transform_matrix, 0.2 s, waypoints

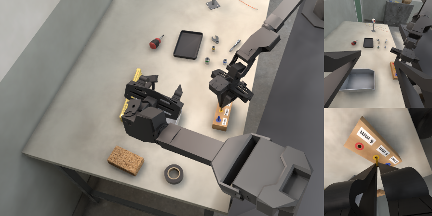R 312 81 66, 16 38 -91, -92 40 0, 3. L 442 212 289, 4 -90 -44, -99 2 -14, 66. Camera 188 636 938, 30 -45 -84, -90 -43 -10
right matrix: -0.364 -0.917 0.164 0.312 -0.835 0.399 0.378 0.081 -0.412 0.001 -0.911 0.066; gripper: 0.003
left matrix: -0.133 -0.990 0.044 0.442 -0.438 0.019 -0.899 0.212 0.889 -0.138 -0.436 0.289; gripper: 0.066

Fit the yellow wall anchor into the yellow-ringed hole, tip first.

right matrix: -0.365 -0.916 0.164 0.312 -0.835 0.400 0.378 0.081 -0.412 0.001 -0.911 0.063; gripper: 0.000
